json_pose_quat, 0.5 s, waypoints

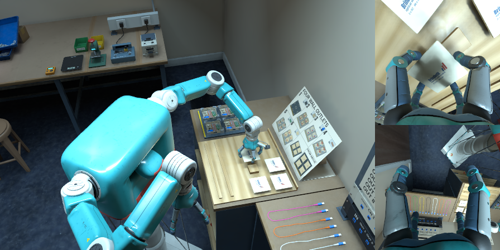R 382 -172 1314, 0 0 -100, 0 100 0, 126, tips 0 -73 123, 72 0 123, 0 72 123, -72 0 123. L 381 485 890, 0 0 -100, 60 -80 0, 82, tips 0 48 124, 48 0 123, 0 -48 123, -48 0 123. Base. Camera 682 -598 2170, -38 62 -69, 88 47 -7
{"right": {"position": [0.382, -0.172, 1.314], "rotation": [0.002, 0.000, -1.000, 0.001], "gripper": 0.126, "thumb": [0.000, -0.073, 0.123], "index": [0.072, 0.000, 0.123], "middle": [0.000, 0.072, 0.123], "ring": [-0.072, 0.000, 0.123]}, "left": {"position": [0.381, 0.485, 0.890], "rotation": [0.000, -0.948, -0.317, -0.001], "gripper": 0.082, "thumb": [0.000, 0.048, 0.124], "index": [0.048, 0.000, 0.123], "middle": [0.000, -0.048, 0.123], "ring": [-0.048, 0.000, 0.123]}, "base": [0.000, 0.000, 0.000]}

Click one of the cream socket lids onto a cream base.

{"right": {"rotation": [0.001, 0.000, -1.000, 0.001]}, "left": {"position": [0.301, 0.580, 0.891], "rotation": [0.000, -0.948, -0.317, 0.000], "gripper": 0.067, "thumb": [0.000, 0.045, 0.124], "index": [0.044, 0.000, 0.123], "middle": [0.000, -0.043, 0.123], "ring": [-0.044, 0.000, 0.123]}, "base": [0.000, 0.000, -0.001]}
